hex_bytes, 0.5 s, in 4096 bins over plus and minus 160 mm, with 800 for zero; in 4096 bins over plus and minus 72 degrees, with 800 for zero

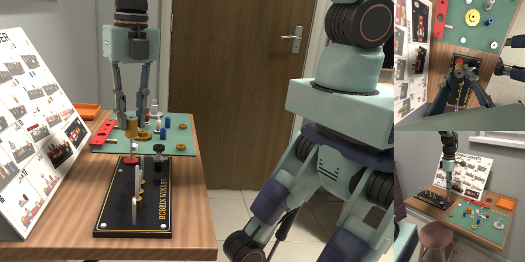R -120 224 645, 0 100 0, 86 0 52, 26. Base. Camera 1137, 3 35 94, 100 -7 0

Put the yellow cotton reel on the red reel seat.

80A7F5870800800800D51800800800
